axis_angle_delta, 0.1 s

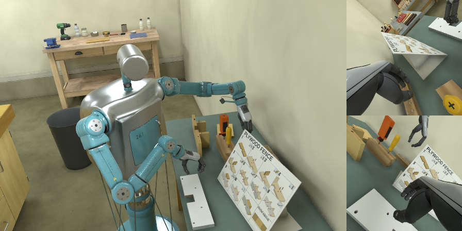R 355 66 118, 3 4 -100, 66 75 5, 40, tips 15 19 124, 21 74 125, 4 75 126. L 463 392 210, -2 17 -98, -82 57 12, 18, tips 15 -30 124, 24 -64 125, 7 -64 125. Base. Camera 1044 -877 1055, -56 68 -47, 79 60 -8

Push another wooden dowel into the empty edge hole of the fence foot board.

right position: 0.0 0.0 0.0; gripper: 4.1; thumb: 0.0 0.0 0.0; index: 0.0 0.0 0.0; middle: 0.0 0.0 0.0
left position: 4.2 4.0 0.0; rotation: 0.89 -0.30 0.36 1.7; gripper: 1.8; thumb: 0.0 0.0 0.0; index: 0.0 -0.1 0.1; middle: 0.0 0.1 0.0
base: 0.0 0.0 0.0
